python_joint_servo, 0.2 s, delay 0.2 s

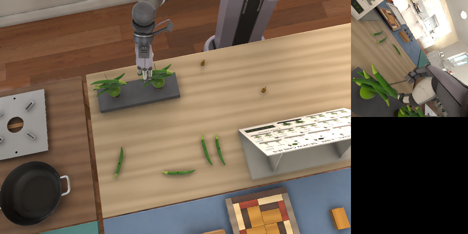R joints 145 115 72 101 -109 -85 -10, 350 -546 195, 4 -14 -99, 99 -15 6, 34, tips 12 16 104, 20 63 106, 5 63 105, -9 34 55. Torso joints 710. Base. Camera 823 -505 1109, -31 2 -95, 18 98 -3
arm.servo_j([2.533, 2.010, 1.263, 1.764, -1.900, -1.490, -0.176])
arm.gripper.move(0.034)
arm.move_thumb(0.012, 0.016, 0.104)
arm.move_index(0.020, 0.063, 0.106)
arm.move_middle(0.005, 0.063, 0.105)
arm.move_ring(-0.009, 0.034, 0.055)
torso.move(0.710)
base.move(0.000, 0.000, 0.000)

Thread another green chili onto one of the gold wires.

arm.servo_j([2.448, 1.652, 1.007, 1.629, -2.026, -1.306, 0.487])
arm.gripper.move(0.035)
arm.move_index(0.019, 0.063, 0.106)
